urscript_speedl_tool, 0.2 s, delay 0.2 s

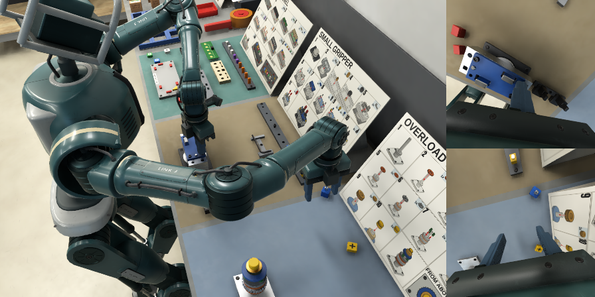R 197 830 681, 0 100 -1, 97 0 26, 63. L -125 842 878, 0 100 0, 55 0 -84, 0. Base. Camera 938, -5 69 72, 100 7 0

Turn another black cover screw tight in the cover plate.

speedl(in_tool([0.000, 0.000, 0.000, 0.00, 0.00, 0.00]), a=5) # right
rq_move(110) # right
speedl(in_tool([0.002, 0.002, 0.015, -0.01, 0.00, -1.13]), a=5) # left
rq_move(254) # left
set_base([0.000, 0.000, 0.00])
